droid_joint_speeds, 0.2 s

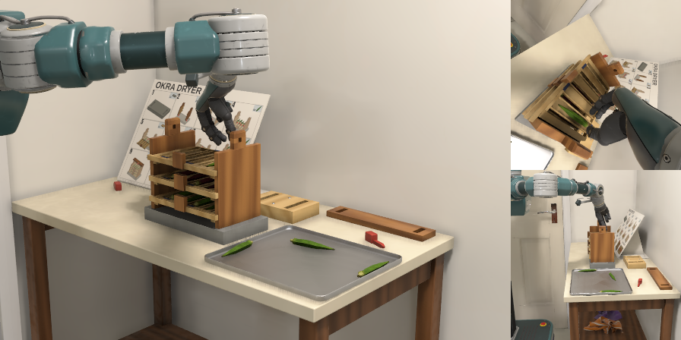R joints 98 55 -101 106 94 -54 -44, 544 -144 989, 32 -23 -92, 7 97 -22, 21, tips 15 29 125, 24 65 126, 6 65 126, -10 40 64, -21 40 58. Torso joints 702. Base. Camera -656 -1294 1342, 72 64 -25, 66 -75 0

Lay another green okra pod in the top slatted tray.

[0.18, -0.15, 0.07, -0.38, 0.12, -0.15, 0.77, 0.78, 0.000, 0.000, 0.000, 0.000, 0.000, 0.000, 0.000, 0.000, 0.000, 0.000, 0.001, 0.005, -0.002, -0.005, 0.003, 0.001, 0.000, 0.000, 0.00]
